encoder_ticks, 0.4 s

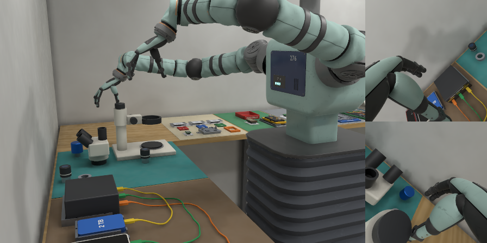R joints 49 65 -26 62 88 -75 25, 596 -512 215, 0 1 -100, 100 -8 0, 69, tips 10 2 106, 18 83 105, 3 83 105. L joints 109 31 -76 84 105 -101 109, 521 -44 374, 0 0 -100, -100 0 0, 81, tips 13 10 103, 18 -89 104, 3 -90 105. Torso joints 339. Base. Camera 715 922 464, -29 -93 -23, -95 30 -1
2603,2790,1752,2754,3052,1198,2328,69,10,2,106,18,83,105,3,83,105,3289,2400,1184,3009,3239,899,3291,81,13,10,103,18,-89,104,3,-90,105,339,0,0,2048

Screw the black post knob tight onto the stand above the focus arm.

2569,2812,1748,2851,3042,1191,2406,80,10,-11,103,18,83,105,3,84,105,3286,2401,1185,3004,3237,902,3285,81,13,10,103,18,-89,104,3,-90,105,339,0,0,2048
